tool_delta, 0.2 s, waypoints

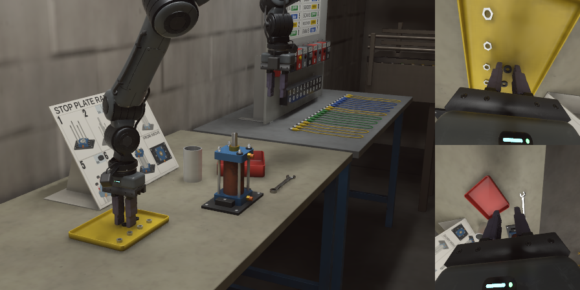R 187 309 1748, 0 100 0, 89 0 -45, 30. L -221 546 1294, 0 100 0, -89 0 45, 25. Base. Camera 564, 0 26 96, 100 -1 0

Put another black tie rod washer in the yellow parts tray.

R500500500500500500500 L487490463499500501500 B500500500
